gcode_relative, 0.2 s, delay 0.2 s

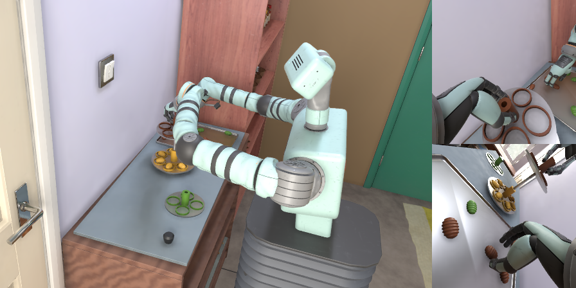R 567 -439 52, 16 -4 -99, 28 96 1, 36, tips 13 15 105, 18 63 106, 3 64 106. L 544 -214 205, -9 -35 -93, -97 23 1, 18, tips 13 -20 104, 18 -50 105, 4 -52 105. Base. Camera 94 1142 948, 18 -85 -50, -95 -27 12

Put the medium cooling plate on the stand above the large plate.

T1 G91 G1 X0.0 Y0.0 Z0.0 A0.0 B0.0 C0.0 S36.1
T2 G91 G1 X0.3 Y0.5 Z-26.7 A0.0 B0.0 C0.0 S3.4
